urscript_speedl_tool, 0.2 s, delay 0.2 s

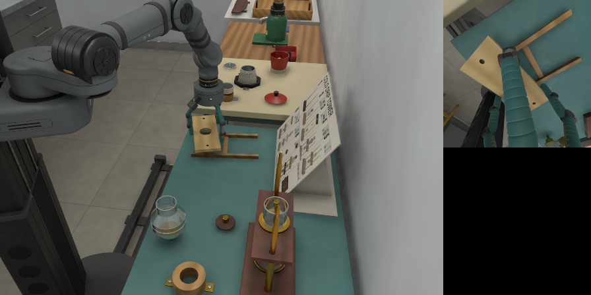R -43 768 1105, 1 100 1, 99 -1 12, 121. Base. Camera 1564, 0 60 80, 100 0 0

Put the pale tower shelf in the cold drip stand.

speedl(in_tool([-0.203, 0.034, -0.126, 0.01, 0.00, 0.09]), a=5)
rq_move(32)
set_base([0.000, 0.000, 0.00])
